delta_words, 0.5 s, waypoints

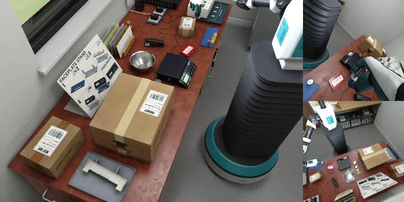R 289 999 1495, -1 100 0, -19 -1 -98, 17, tips 14 31 125, 24 62 125, 6 63 125, -10 43 56, -22 42 51. Base. Camera 1284, -1 79 62, 100 1 0

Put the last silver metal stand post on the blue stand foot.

R right 1 up 1 close 15t502523492i498488496m499488495r500500500l501500500 B464422437
